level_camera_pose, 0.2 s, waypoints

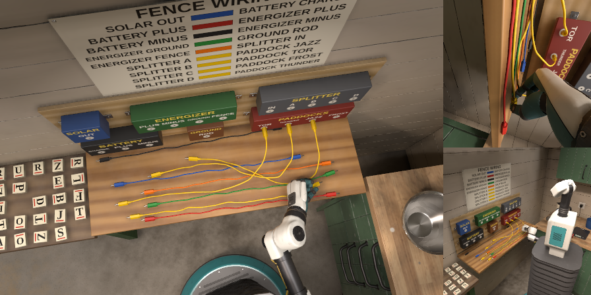R 289 1276 228, 76 53 37, -43 -2 90, 3, tips 11 34 125, 16 57 127, 7 45 62, -10 43 56, -22 42 51. Base. Camera 1293, 0 96 27, 100 0 0
R572819307576553537457498590003t500500500i500500500m500500500r500500500l500500500 B500500500

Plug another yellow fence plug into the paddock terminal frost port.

R572820307576553537458498591000t505509497i502492497m500500502r500499502l501499501
